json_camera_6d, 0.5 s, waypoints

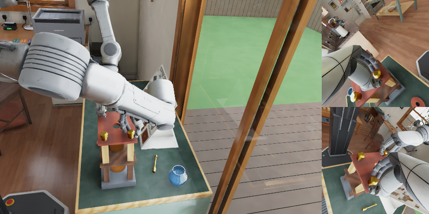R -108 89 875, -8 82 57, -75 -43 51, 30, tips 15 27 134, 26 73 135, 7 74 135, -11 44 70. L -230 12 967, -10 81 58, 2 -58 82, 31, tips 15 -27 134, 26 -74 135, 6 -74 135, -11 -43 69. Base. Camera 866, 9 -82 -57
{"right": {"position": [-0.108, 0.089, 0.875], "rotation": [-0.660, 0.387, -0.644, -0.747, -0.431, 0.506], "gripper": 0.030, "thumb": [0.015, 0.027, 0.134], "index": [0.026, 0.073, 0.135], "middle": [0.007, 0.074, 0.135], "ring": [-0.011, 0.044, 0.070]}, "left": {"position": [-0.230, 0.012, 0.967], "rotation": [-0.995, -0.092, -0.036, 0.024, -0.578, 0.816], "gripper": 0.031, "thumb": [0.015, -0.027, 0.134], "index": [0.026, -0.074, 0.135], "middle": [0.006, -0.074, 0.135], "ring": [-0.011, -0.043, 0.069]}, "base": [0.000, 0.000, 0.000]}

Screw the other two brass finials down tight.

{"right": {"position": [-0.109, 0.089, 0.875], "rotation": [0.343, 0.560, -0.754, -0.935, 0.131, -0.329], "gripper": 0.030, "thumb": [0.015, 0.028, 0.134], "index": [0.025, 0.074, 0.135], "middle": [0.007, 0.074, 0.135], "ring": [-0.011, 0.044, 0.071]}, "left": {"position": [-0.230, 0.011, 0.967], "rotation": [-0.494, 0.459, -0.738, -0.864, -0.351, 0.360], "gripper": 0.031, "thumb": [0.015, -0.027, 0.134], "index": [0.026, -0.074, 0.135], "middle": [0.006, -0.074, 0.135], "ring": [-0.011, -0.043, 0.070]}, "base": [0.000, 0.000, 0.001]}
